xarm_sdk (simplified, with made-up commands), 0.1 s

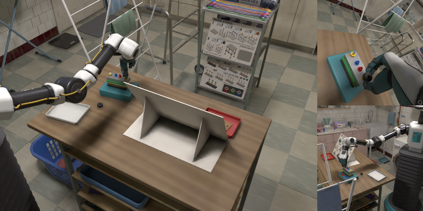R 617 -504 131, 0 0 -100, 95 31 0, 24, tips 15 26 125, 23 65 125, 6 66 125, -10 40 66, -21 39 59. Base. Camera -612 -786 993, 76 7 -65, 9 -100 -1
arm.set_servo_cartesian([617.0, -504.3, 130.7, -179.8, -0.1, 108.1])
arm.set_gripper_position(215)
arm.move_thumb(14.7, 25.9, 124.9)
arm.move_index(23.4, 64.6, 125.5)
arm.move_middle(6.4, 65.7, 125.1)
arm.move_ring(-9.5, 40.4, 65.5)
arm.move_little(-21.3, 39.4, 59.1)
base.move(0.0, 0.0, 0.0)

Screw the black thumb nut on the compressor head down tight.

arm.set_servo_cartesian([616.5, -504.9, 130.4, -179.8, -0.2, 102.1])
arm.set_gripper_position(70)
arm.move_thumb(15.7, 35.9, 122.9)
arm.move_index(23.4, 61.6, 124.5)
arm.move_middle(6.4, 64.7, 124.2)
arm.move_ring(-9.5, 40.4, 62.5)
arm.move_little(-21.3, 39.4, 57.1)
